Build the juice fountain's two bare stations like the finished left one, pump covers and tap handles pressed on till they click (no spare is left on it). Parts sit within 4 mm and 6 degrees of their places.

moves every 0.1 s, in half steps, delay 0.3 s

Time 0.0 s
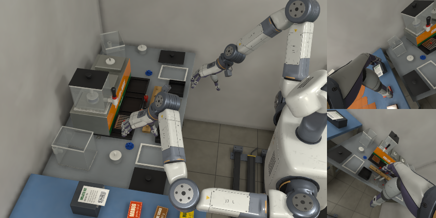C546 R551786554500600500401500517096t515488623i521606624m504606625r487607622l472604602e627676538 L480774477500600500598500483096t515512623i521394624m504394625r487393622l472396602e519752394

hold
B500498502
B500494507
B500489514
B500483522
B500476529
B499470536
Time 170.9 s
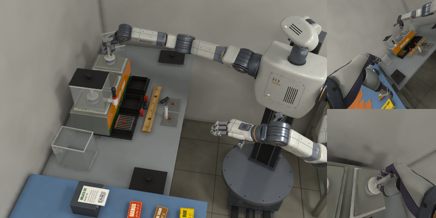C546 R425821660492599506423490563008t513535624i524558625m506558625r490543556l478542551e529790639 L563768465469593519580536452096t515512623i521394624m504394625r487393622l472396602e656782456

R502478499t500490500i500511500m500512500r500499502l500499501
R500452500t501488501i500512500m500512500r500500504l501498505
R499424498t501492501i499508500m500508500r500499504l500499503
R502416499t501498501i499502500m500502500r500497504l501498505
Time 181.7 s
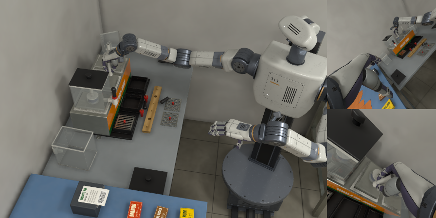C546 R429815617494600506402493517009t515535624i524559626m506558625r490543556l478542551e527804630 L562768466469593519580536452096t515512623i521394624m504394625r487393622l472396602e657782456

R487516502501500502500
R496510500
R500506500
hold
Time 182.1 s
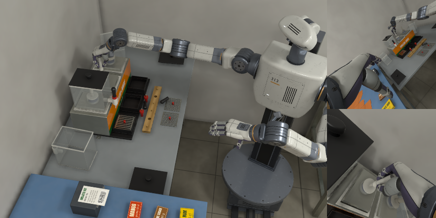C546 R419811621493600507402492517009t514534624i524558625m506558625r490543556l478542551e523789630 L562768466469593519580536452096t515512623i521394624m504394625r487393622l472396602e657782456

hold
hold
hold
R499504498t503512496
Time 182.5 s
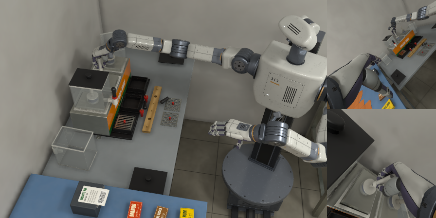C546 R418812621493599507402491518009t514534624i524558625m506558625r490543556l478542551e523790630 L562768466469593519580536452096t515512623i521394624m504394625r487393622l472396602e657782456

R500508496
R500510496502500499500
R500512496
R499516498
R500520500
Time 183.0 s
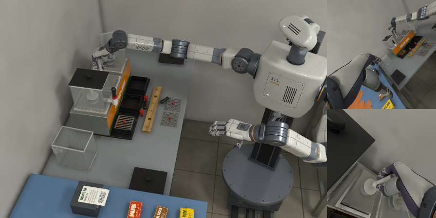C546 R418813621493599507402491518009t515534624i525558626m506558625r490543556l478542551e523790630 L562768466469593519580536452096t515512623i521394624m504394625r487393622l472396602e657782456

R500514500
hold
R500506500
hold
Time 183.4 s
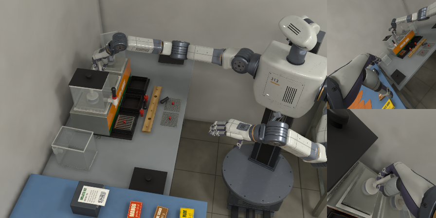C546 R418816620493599508402491517009t515534624i525558626m506558625r490543556l478542551e524792630 L562768466469593519580536452096t515512623i521394624m504394625r487393622l472396602e657782456

hold
R500514500t502516495i497489496m500492497
R500522500t502518494i497488495m500492496
R500528500
R498534501t503518494
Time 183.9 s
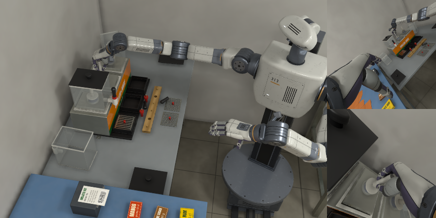C546 R418816620493599508402491517009t515534624i525558626m506558625r490543556l478542551e524792630 L562768466469593519580536452096t515512623i521394624m504394625r487393622l472396602e657782456

R498540501
R498544501
R498542501t503518493i498491497m500491496
hold
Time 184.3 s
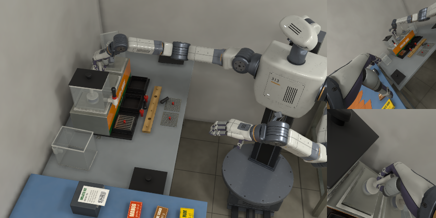C546 R418817620491599508402490517008t514535624i524558625m506558625r490543556l478542551e524794630 L563768466469593519580536452096t515512623i521394624m504394625r487393622l472396602e657782456

hold
hold
hold
R497538504
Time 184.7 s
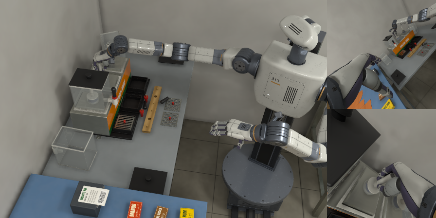C546 R418819620491599508402490517008t513536623i525558625m506559625r490543556l478542551e524795629 L563768466469593519580536452096t515512623i521394624m504394625r487393622l472396602e657782456

R497544504
R497544504
hold
hold
